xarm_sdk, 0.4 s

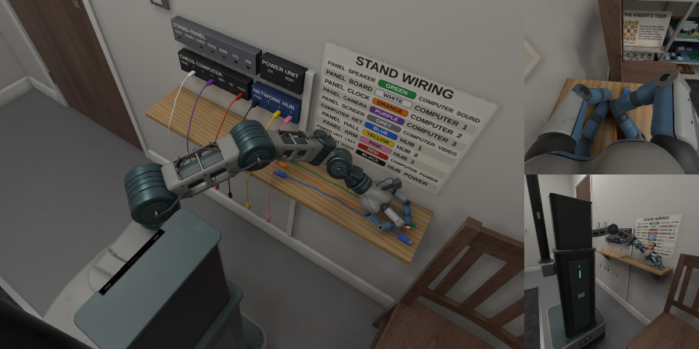R -443 -577 803, -84 -8 -53, 31 74 -60, 2, tips 0 -14 157, 21 0 125, 0 7 149, -20 0 156. Base. Camera -399 66 1693, 35 -50 -80, -82 -58 0
arm.set_servo_cartesian([-443.2, -577.5, 802.5, -131.7, -36.9, 123.2])
arm.set_gripper_position(9)
arm.move_thumb(0.0, -13.8, 157.1)
arm.move_index(20.8, 0.0, 124.7)
arm.move_middle(0.0, 7.0, 149.3)
arm.move_ring(-20.2, 0.0, 155.7)
base.move(0.0, 0.0, 0.0)

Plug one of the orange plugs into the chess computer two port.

arm.set_servo_cartesian([-447.5, -571.2, 818.4, -131.6, -37.1, 123.2])
arm.set_gripper_position(0)
arm.move_index(20.8, 0.0, 124.6)
arm.move_middle(0.0, -0.7, 143.5)
arm.move_ring(-9.1, 0.0, 150.4)
